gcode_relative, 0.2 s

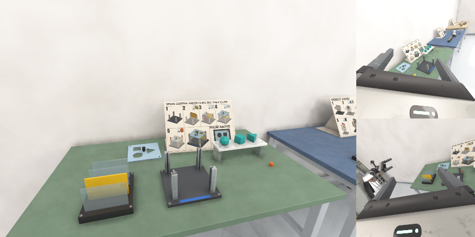R 210 -233 523, 76 64 -7, 61 -75 -25, 110. L 387 260 512, 72 -69 -7, -65 -64 -41, 110. Base. Head -8 19. Camera 131 -12 504, 94 -13 -33, -13 -99 0

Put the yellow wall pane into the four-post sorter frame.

M100 (base) 21.8 0.0 -1.3
